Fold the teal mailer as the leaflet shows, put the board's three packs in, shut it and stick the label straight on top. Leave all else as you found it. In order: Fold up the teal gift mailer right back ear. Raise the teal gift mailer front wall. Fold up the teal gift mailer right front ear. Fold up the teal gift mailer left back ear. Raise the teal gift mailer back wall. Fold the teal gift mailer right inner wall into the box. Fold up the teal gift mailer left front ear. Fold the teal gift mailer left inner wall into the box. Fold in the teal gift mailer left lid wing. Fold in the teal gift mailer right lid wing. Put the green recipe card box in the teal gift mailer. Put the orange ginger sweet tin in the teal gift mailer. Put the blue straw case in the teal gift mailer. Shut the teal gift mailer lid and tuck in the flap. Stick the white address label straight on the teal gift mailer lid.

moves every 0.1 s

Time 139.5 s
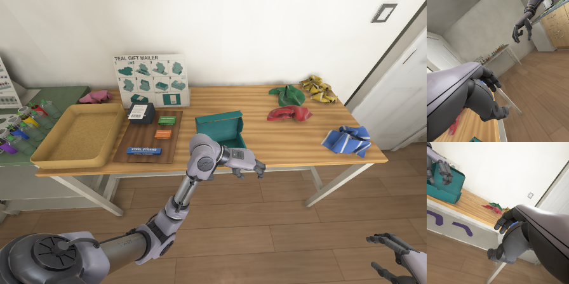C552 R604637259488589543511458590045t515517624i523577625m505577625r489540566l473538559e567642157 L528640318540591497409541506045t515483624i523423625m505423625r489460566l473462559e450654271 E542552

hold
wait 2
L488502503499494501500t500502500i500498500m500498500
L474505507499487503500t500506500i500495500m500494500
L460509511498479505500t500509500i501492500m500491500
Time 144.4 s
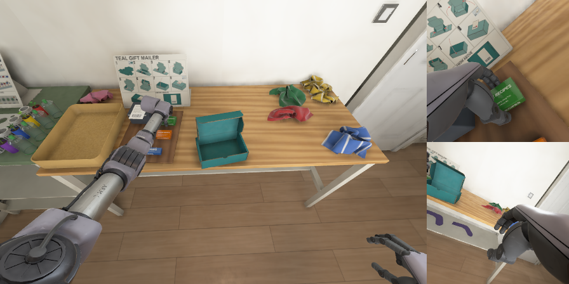C552 R604637259488589543511458590045t515517624i523577625m505577625r489540566l473538559e567642157 L428673423500600500497500400061t515493625i524419625m505416625r489460566l473462559e425618318 E542552

Lt500496500m500505500
Lt500496500m500505500
L500500500t500496500m500505500
Lt500496500i500503500m500502500
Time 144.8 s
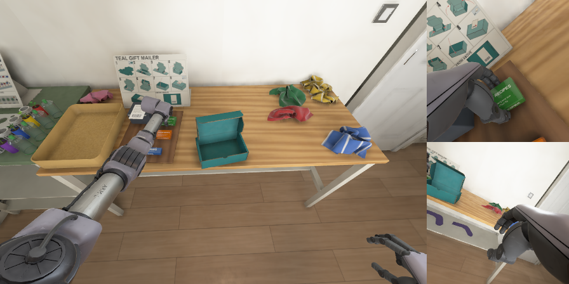C552 R604637259488589543511458590045t515517624i523577625m505577625r489540566l473538559e567642157 L428673423500600500497500400056t515491625i524419625m505421625r489460566l473462559e425618318 E542552

Lt500490499i500506500m500504499r500500497l500500498
Lt500485499i499508500m500506499
L500499500i500506500r500500497l500500497
L500497500t501484498i499508499m500509498r500500497
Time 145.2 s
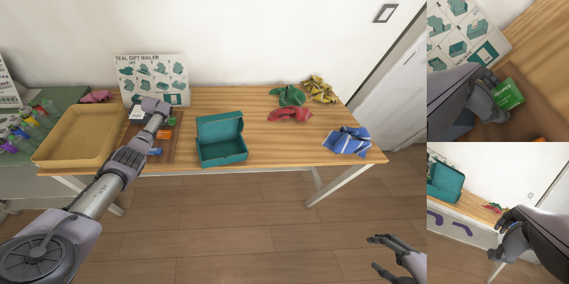C552 R604637259488589543511458590045t515517624i523577625m505577625r489540566l473538559e567642157 L428673423500600500497500400053t515489625i523421626m505420626r489460563l473462557e425618318 E542552

L500494500l500500498
L500487500r500500497l500500498
L501481498r500499497l500500498
L507480486499500500500
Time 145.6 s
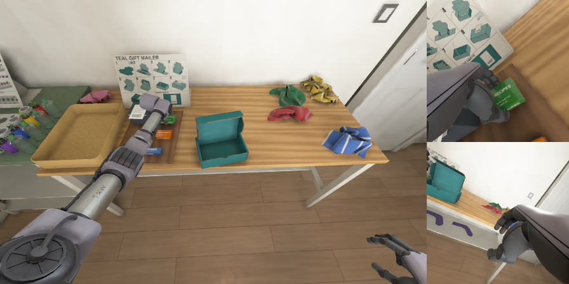C552 R604637259488589543511458590045t515517624i523577625m505577625r489540566l473538559e567642157 L428669423500600501497501400053t515489624i523421625m505421625r489460560l473462555e423619317 E542552

L513483470498499500500r500499497l500499498
L520488455498498500500
L525491447497498500500
L526492444497498500500r500499499l500499498
